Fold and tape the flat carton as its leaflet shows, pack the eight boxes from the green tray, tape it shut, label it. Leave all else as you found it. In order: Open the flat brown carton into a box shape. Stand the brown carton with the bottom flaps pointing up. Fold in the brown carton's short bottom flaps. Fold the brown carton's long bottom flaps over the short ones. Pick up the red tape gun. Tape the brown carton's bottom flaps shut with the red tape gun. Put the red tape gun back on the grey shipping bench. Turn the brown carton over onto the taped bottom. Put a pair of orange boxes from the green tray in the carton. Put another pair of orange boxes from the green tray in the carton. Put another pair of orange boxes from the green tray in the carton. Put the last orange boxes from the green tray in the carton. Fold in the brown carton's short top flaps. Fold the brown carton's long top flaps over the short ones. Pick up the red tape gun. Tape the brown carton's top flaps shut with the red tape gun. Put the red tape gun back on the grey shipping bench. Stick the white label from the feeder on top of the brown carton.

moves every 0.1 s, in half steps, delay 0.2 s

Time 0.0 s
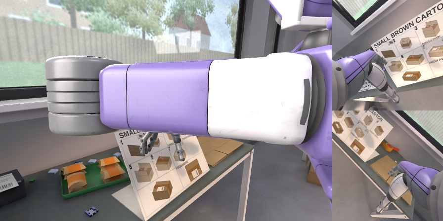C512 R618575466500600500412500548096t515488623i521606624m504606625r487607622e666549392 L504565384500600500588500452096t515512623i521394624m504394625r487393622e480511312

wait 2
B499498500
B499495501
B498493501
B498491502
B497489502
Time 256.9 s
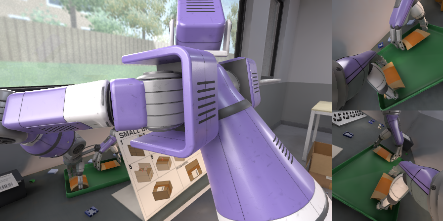C512 R437615455510600499417507444086t516496624i521597626m504597625r487597622e518535479 L417615421504600493551492414086t515503624i521401626m504401625r488402621e425526339

Ri500493501m500498500 Lt499487501i500508501m500504500r500502501
Ri500492501 Lt499488501m500505500r500503501
hold
Ri500493501 Lr500502500
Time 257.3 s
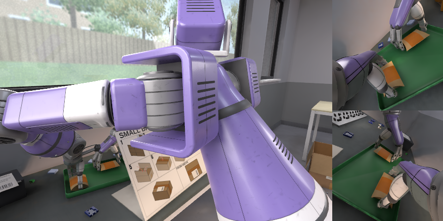C512 R437615455510600499417507444084t515498625i521597626m504598625r487598621e518535479 L417615421504600493551492414084t515501625i521402626m504401625r488401622e425526339

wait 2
R500490500 L500490500
R500466500e501472509 L500466500
R500444500e506458513 L500444500
R503432499e507454515 L500432500500498500500
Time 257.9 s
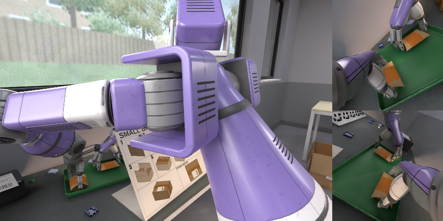C512 R437614456510599499417508444084t515498625i521597625m504598625r487598621e518533480 L417614421504600493551492414084t515501625i521402626m504402625r488401621e425525338

R509428499500504500500e518452520 L498426499499492502500e499456487
R518420496501510503500e531442524 L496416499501482503500e499454485
R525412496500514504500e542430526 L494404498503474503500e502452484
R530412494500516506500 L495404496503470503500e503456482
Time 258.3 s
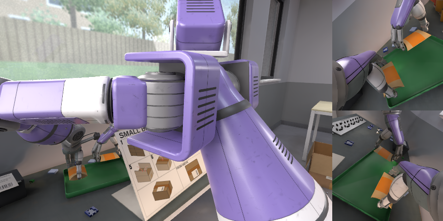C512 R438600455510600499416508446084t515498625i521597625m504598625r487598621e522522484 L417600421504600494555493417084t515501625i521402626m504402625r488401621e424516335

R530412494500516504500 L494404498503470503500e503456491
R529410496502516505500t501511501r501497501 L494404498503470503500e504454495
R529408496502516505500 L492400497503468503500
R530410494500516504500 L494402498501470503500
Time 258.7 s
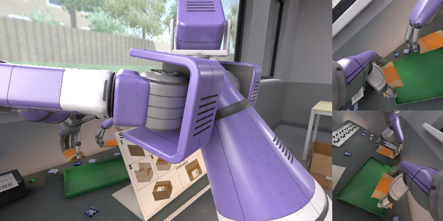C512 R444581454505600499410504456084t515498625i521597625m504598625r487598621e532508488 L416579421502600497571497430084t515501625i521402626m504402625r488401621e425506332

R528416493500516504500t500512501r500499500e544450503 L494408498501472503500
R523430496500514504500e536458501 L496426499501476503500t501487501i500505501m500503501
R516452497501508503500e524470498 L496448499502484501500
R507478498500504500500 L498474499502492501500
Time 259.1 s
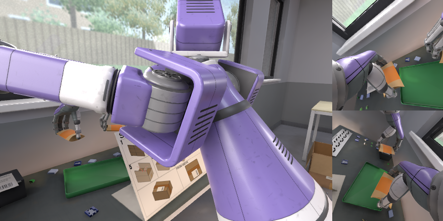C512 R450563453501600500406501467084t516498625i521597625m504598625r488597622e541497489 L414559420500600499585499447084t515501625i521402626m504402625r488401621e427498333

hold
hold
hold
R500500500
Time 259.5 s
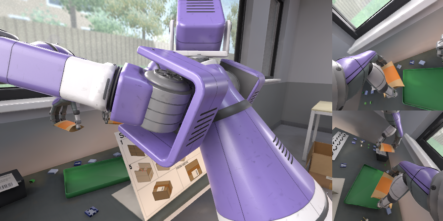C512 R452558453500600500405500470084t516498625i521597625m504598625r488598622e542496489 L414554420500600500588500452084t515501625i521402626m504402626r488401621e427496333

B499497499
B498494497
B497491495
B496488493
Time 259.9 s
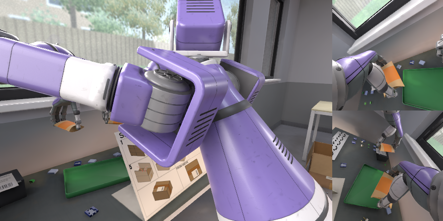C512 R453558454500600500405500470084t516498625i521597625m504598625r488598622e543496489 L415554421500600500587500451084t515501625i521402626m504402626r488401621e428496334

B495484492
Lt499487501m501503500r499502501 B494481490
B494478489
B493476487
